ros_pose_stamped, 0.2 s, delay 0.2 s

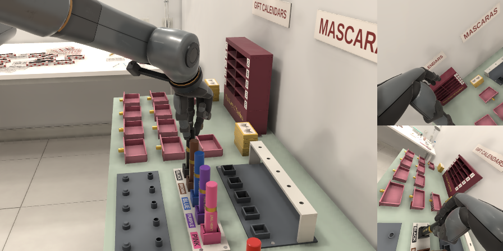R 537 -165 112, 0 -1 -100, 50 87 -1, 10, tips 16 31 123, 24 56 124, 6 58 124, -14 43 56. L 543 114 391, 0 0 -100, -100 0 0, 96, tips 17 13 122, 29 -106 123, 6 -107 125, -18 -107 121. Base. Camera 442 -925 448, 11 91 -39, 99 -12 0
right_pose: {position: {x: 0.5368, y: -0.1652, z: 0.1122}, orientation: {x: -0.258, y: -0.966, z: 0.004, w: 0.000}}
right_gripper: {position: 0.0103}
right_thumb: {thumb_x: 0.0162, thumb_y: 0.0306, thumb_z: 0.1229}
right_index: {index_x: 0.0243, index_y: 0.0564, index_z: 0.1245}
right_middle: {middle_x: 0.0056, middle_y: 0.0584, middle_z: 0.1240}
right_ring: {ring_x: -0.0136, ring_y: 0.0427, ring_z: 0.0560}
left_pose: {position: {x: 0.5426, y: 0.1137, z: 0.3910}, orientation: {x: 0.707, y: -0.707, z: 0.000, w: 0.000}}
left_gripper: {position: 0.0960}
left_thumb: {thumb_x: 0.0169, thumb_y: 0.0127, thumb_z: 0.1220}
left_index: {index_x: 0.0291, index_y: -0.1060, index_z: 0.1235}
left_middle: {middle_x: 0.0056, middle_y: -0.1069, middle_z: 0.1246}
left_ring: {ring_x: -0.0180, ring_y: -0.1070, ring_z: 0.1210}
base: {forward: 0.0000, left: 0.0000, turn_left: 0.000}

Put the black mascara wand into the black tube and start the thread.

right_pose: {position: {x: 0.5372, y: -0.1627, z: 0.1109}, orientation: {x: -0.528, y: -0.849, z: 0.003, w: 0.005}}
right_gripper: {position: 0.0000}
right_thumb: {thumb_x: 0.0179, thumb_y: 0.0426, thumb_z: 0.1193}
right_index: {index_x: 0.0244, index_y: 0.0499, index_z: 0.1222}
right_middle: {middle_x: 0.0056, middle_y: 0.0542, middle_z: 0.1224}
right_ring: {ring_x: -0.0134, ring_y: 0.0419, ring_z: 0.0567}
left_pose: {position: {x: 0.5432, y: 0.1134, z: 0.3904}, orientation: {x: 0.707, y: -0.707, z: 0.000, w: 0.000}}
base: {forward: -0.0002, left: 0.0000, turn_left: 0.000}
